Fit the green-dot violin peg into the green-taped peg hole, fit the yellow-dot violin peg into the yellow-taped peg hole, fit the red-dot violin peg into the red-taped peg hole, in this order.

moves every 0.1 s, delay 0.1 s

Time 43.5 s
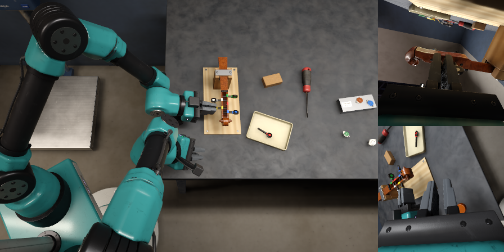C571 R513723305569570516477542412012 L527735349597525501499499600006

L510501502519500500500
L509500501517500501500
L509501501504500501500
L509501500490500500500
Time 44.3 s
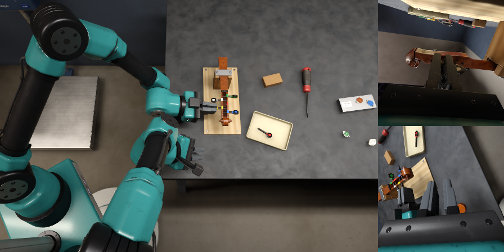C571 R513723305569570516477542412012 L528735349597525501500498600006

hold
R507498505499501500500 L503501500
R516496512497503500500 L498501500
R527494519495506500500 L498501500
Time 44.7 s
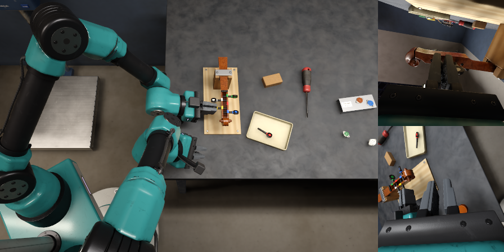C571 R515722307569571514476541412012 L528735349597525501500499600006

R536492525493507501500 L498501500
R543492528492508503500
R545493529491508505500
R546500529492507508500
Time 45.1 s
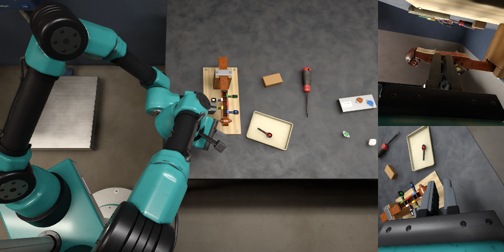C571 R531719318568573498465530411012 L527735349597525501499499600006

R546508528493505510500
R546518525494504511500
R544526522495503512500
R539531518496501513500
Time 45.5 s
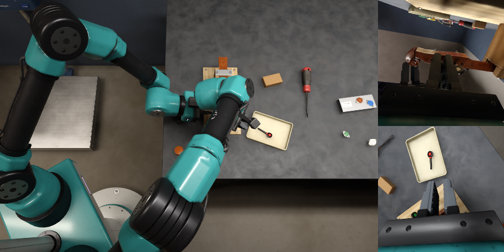C571 R551724330555582484454514412012 L527735349597525501500499600006

R535533514497500512500
R527530510499500510500
R520525507500500507500
R514518504500499505500
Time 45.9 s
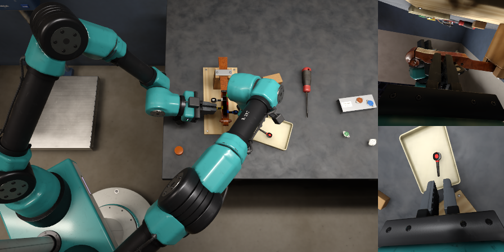C571 R565737336539590480452502412012 L527735349597525501499499600006

R509512502500499503500 L498501500
hold
R501501501
hold
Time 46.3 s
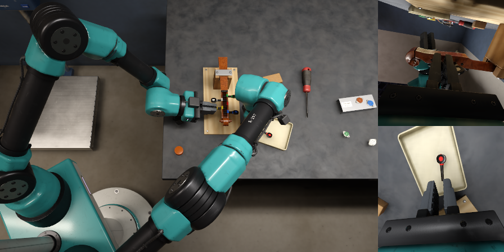C571 R568741337536591481453500412012 L527735349597525501499499600006

hold
L500500500500500500500
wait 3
R504510497499500498500 L500500500500500500510
R508519495498500496500 L500500500500500500507
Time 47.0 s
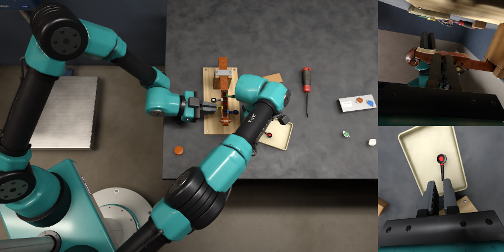C571 R569741337537591481453500412012 L527735349597525501500499600006

R510525494497500495500
R509525495498500496500 L498499500
R507522496499500497500 L492498500
R504515498499500499488 L486496501
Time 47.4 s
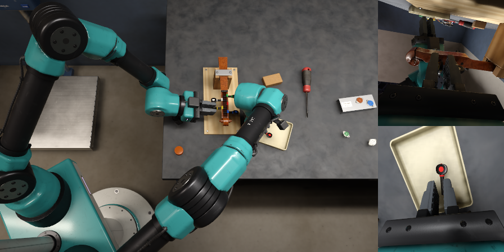C571 R572752334542588478453500412012 L527735349597525501500499600013

R501507500 L487496501
L491497500
hold
L498500500
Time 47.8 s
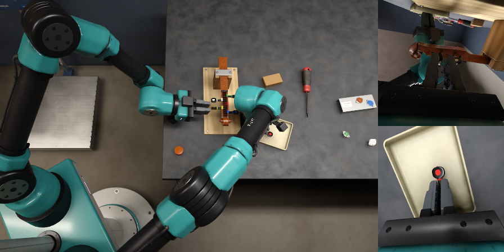C571 R573755334542588477453500412005 L522734349597525501499499600013

hold
L500500500
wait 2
R500497500 L498493501501502498500
R500493500 L496486503504504496500
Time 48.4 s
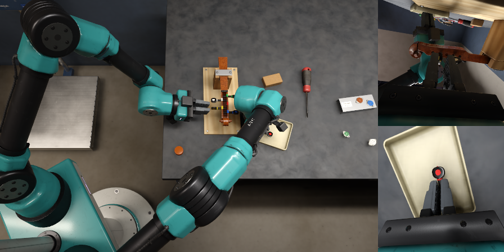C571 R573755334542588477453500412005 L522734349597525501499499600013

R501487499501500499500 L493478505507506493500
R502484497502500498500 L492472506509509490500
R504480494505500496500 L493463508514514487500
R506479490507500494500 L495457510520519484500
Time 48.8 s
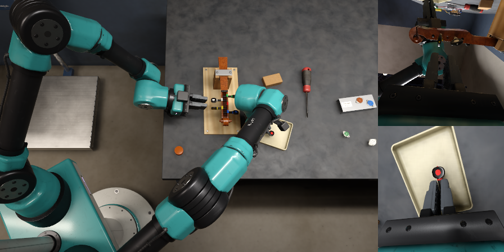C571 R573750333544587478453502412005 L519725351599515493508489599013

R506477486510499492500 L498459510522521483500
R504477484512498491500 L501464510523521484500
R501476483513497491500 L505470509525521484500
R497477483514496491500 L510476509526521485500
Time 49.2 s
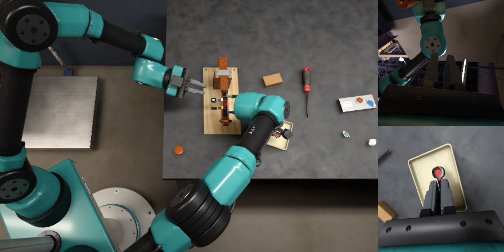C571 R576740328554584492456520413005 L518707355594498466529454584013

R491478485513494492500 L518483507525521485500
R486478487512493493500 L524488505525521485500
R482479492512491494500 L530494502525520484500
R480480496511490493500 L535498498524520483500
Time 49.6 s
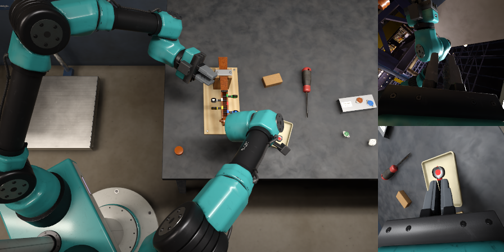C571 R572730321564576513467542416005 L525699358577498437536420547013

R480483501508489493500 L540504492523520483500
R482486505505490494500 L542507487522519483500
R485488507504491494500 L544511480521519481500
R487489509503491494500 L545515474521520480500
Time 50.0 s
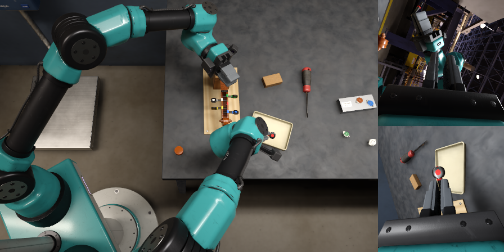C571 R563723321567567533485555418005 L541700356555508417521402505013

R489491508502493495500 L541518469519519482500
R490493508501494496500 L537520465517518482500
R492494507501495496500 L528518468513515485500
R495495505501496497500 L520515473511511489500
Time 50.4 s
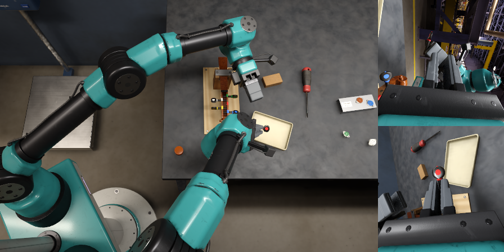C571 R558719325567560543499559419005 L559707343533522408489404474013

R496497504501497498500 L512510481507508492500
R497498503 L508507487504505495500
R499499502500499499500 L503504495502502498500
hold
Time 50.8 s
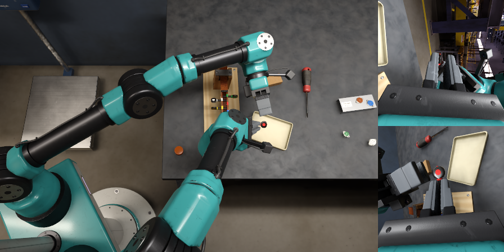C571 R556717327567558547505560420005 L565712334523529407474410465013

L500500500
hold
L501500499501500499500
L502501493504499498500
L503503487508497498500
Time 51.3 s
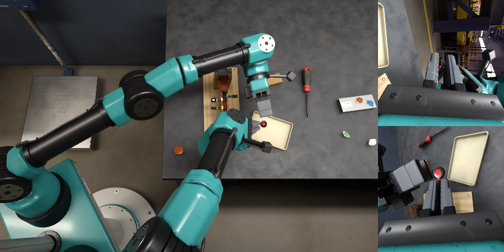C571 R556717327567557547505560420005 L566712333523530408472411464013

L503504486507498499500
L503505488504499500500
R500500500 L503504492
hold
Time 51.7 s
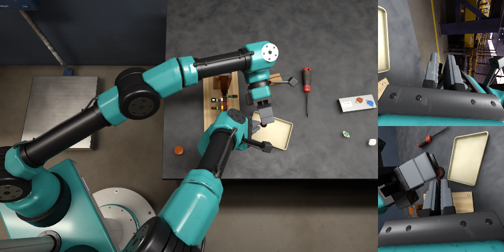C571 R556717327567557547505560420005 L567714328526538411472415456013

hold
L500500500500500500487
hold
hold
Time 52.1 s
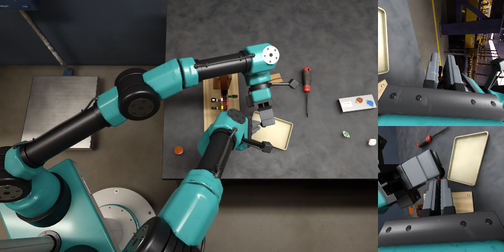C571 R556717327567557547505560420005 L567714327526538411472415455008

hold
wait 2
R500500500500500500510
R500500500500500500507
hold
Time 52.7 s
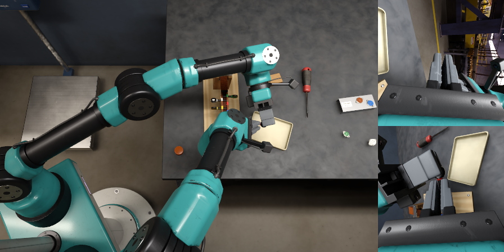C571 R556717327567557547505560420009 L567714327526538411472415455005

hold
R495498497500500501500
R488496492499500502500
R479504487498498506500 L499501502502499501500
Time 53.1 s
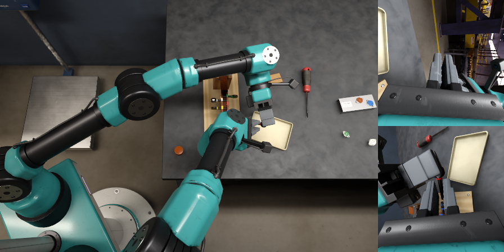C571 R555717326567558547505560420012 L567714327526538411472415455005

R471522484497497513500 L498505504507498504500
R469531485497496517500 L496509509514496509500
R471529489498496517500 L494512515521494512500
R477523492499497514500 L492513521527492513500
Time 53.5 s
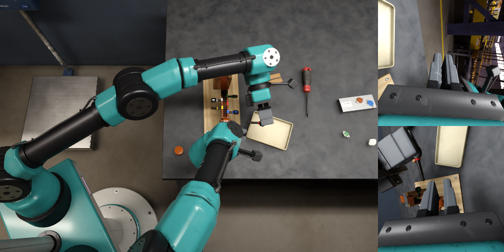C571 R544723320555569547499557418012 L566717329526549417479419446005

R485514496500498509500 L490513525532491512500
R492508498501498505500 L490513528534492510500
L490512530535494506500
L490511530535497502500
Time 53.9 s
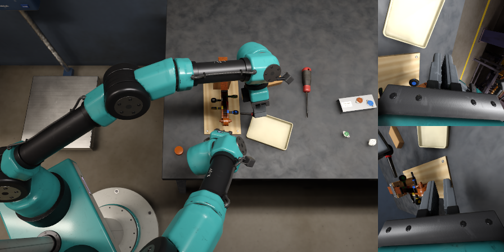C571 R537730318543576549493556418012 L562722340523583449500448415005

L491510527532500498500
L493515521526501497500
L493522512518502497500
L494524504510502498500
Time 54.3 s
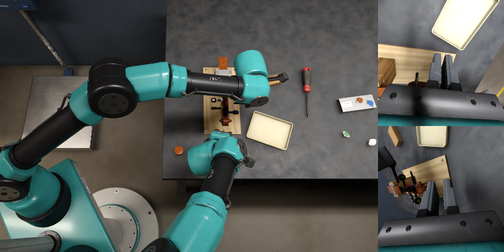C571 R537730318542576549493557418012 L558728351524597492503491400005

L496519501
L498511501
L499505500
hold
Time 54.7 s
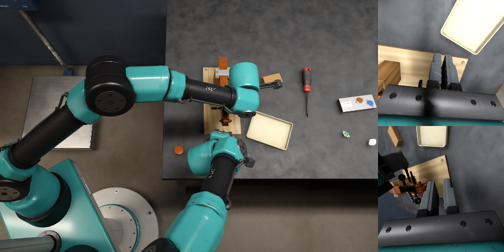C571 R537730318542576549493557418012 L557736353525597500501500400005

hold
hold
L500498500500500499500
L500496500
L500495500
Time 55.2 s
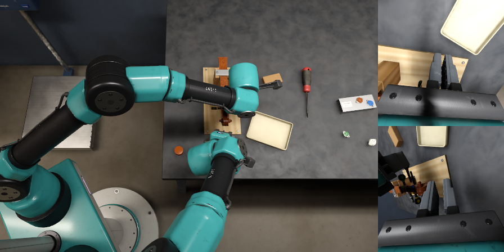C571 R537730318542576549493557418012 L557736353526597500501500400005

L500495500500501499500
L500497500
L500499500500500500500
hold
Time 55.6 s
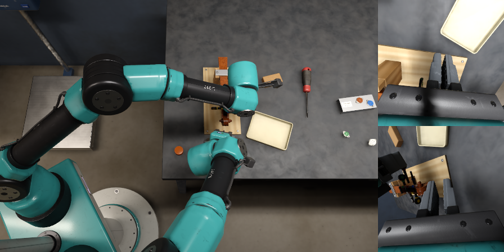C571 R537730318542576549493557418012 L556734353527596500500500400005

hold
L499500500
L497500499
L495500499
L495500500
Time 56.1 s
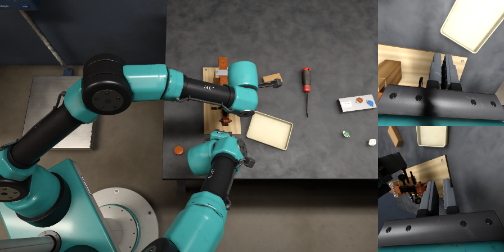C571 R537730318542576549493557418012 L556734352527596500501500400005

L495500500496499500500
L495499500491499500500
L494500500487500500500
L494500500486500501500
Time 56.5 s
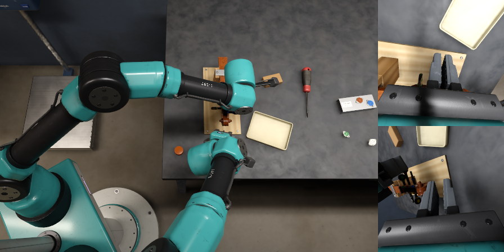C571 R537730318542576549493557418012 L554734352527596494501494400005

L495500500487500500500
L495500500490500500500
L495500500494500500500
L495499500497500500500
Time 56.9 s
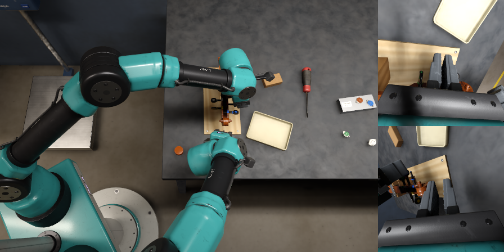C571 R537730318542576549493557418012 L551734352527593477501475403005

L494500500
L493500500
L500500500500500501500
hold
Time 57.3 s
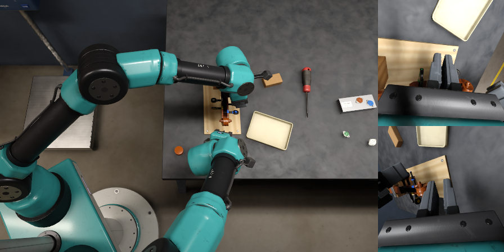C571 R537730318542576549493557418012 L550734352528592474501473404005

L501500500
hold
L500500500
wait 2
L497500500
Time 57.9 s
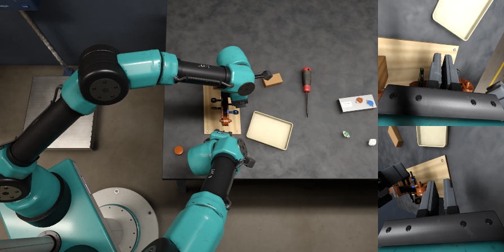C571 R537730318542576549493557418012 L550734352527593474501473404005

L494500500502500500500
L493500500508500501500
L493501500515500502500
L493501499518500502500
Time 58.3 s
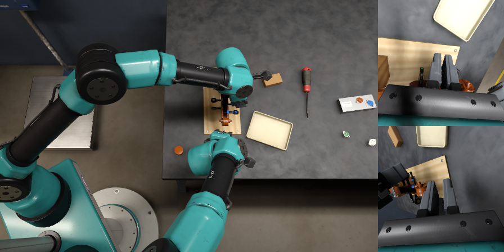C571 R537730318542576549493557418012 L550734352529594479501478402005

R500500500 L493501500518500502500
L492501500518499502500
L492501500518499502500
L492500499518500502500
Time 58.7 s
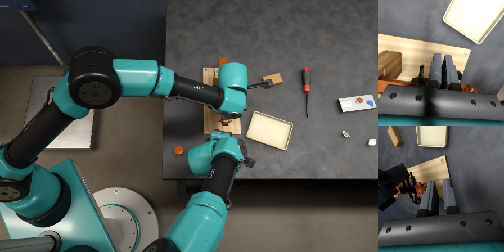C571 R537730318542576549493557418012 L550734353528596506501506400005

L492500499515499502500
L491501499501499502500
L491501499488499502500
R499499500 L490501500482499502500
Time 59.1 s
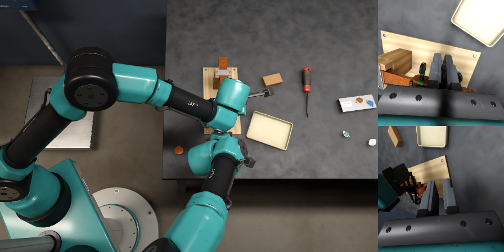C571 R537730318542576549493557418012 L549734353528593522501523403005

L491501500481499503500
L491501499481500503500
L492501499481500503500
L491501500481500503500
